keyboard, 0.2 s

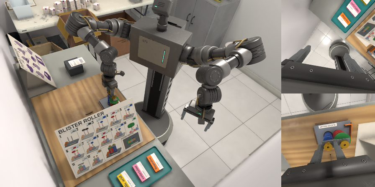R -125 944 837, 0 100 0, 63 0 -78, 36. L 320 775 513, 0 100 0, -86 0 50, 110. Base. Camera 1090, 6 75 66, 100 -8 0

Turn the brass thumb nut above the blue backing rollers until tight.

-
